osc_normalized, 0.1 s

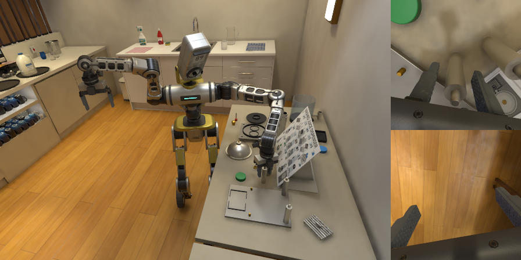R 345 -429 461, 0 0 -100, -10 100 0, 110. L 472 363 67, 0 0 -100, -26 97 0, 48. Base. Camera 1343 65 941, -83 -4 -55, 1 100 -8

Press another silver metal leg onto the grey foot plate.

[0.000, 0.000, 0.000, 0.000, 0.000, 0.000, -1.00, 0.000, 0.000, 0.000, 0.000, 0.000, 0.000, 0.78, 0.000, 0.000, 0.000]
